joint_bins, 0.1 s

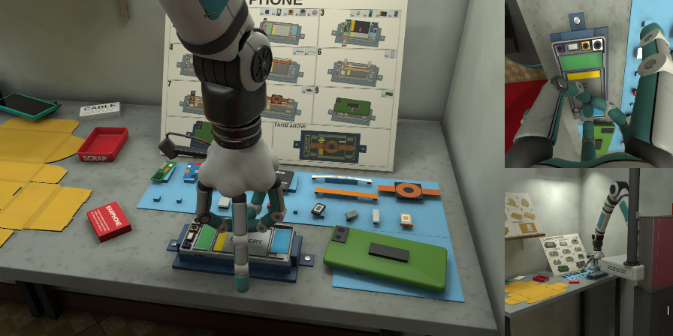R joints 6 30 119 1 32 39, 514 -47 44, 0 1 -100, 69 -72 -1, 3, tips 0 -9 133, 102 -33 138, 7 8 133, -7 7 133, -102 -33 138. Torso joints 689. Base. Camera 81 -281 485, 74 37 -57, 42 -91 -4

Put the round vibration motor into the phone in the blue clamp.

135 127 130 128 127 121 0 128 128 128 128 128 128 128 128 128 128 128 128 128 128 128 128 128 128 128
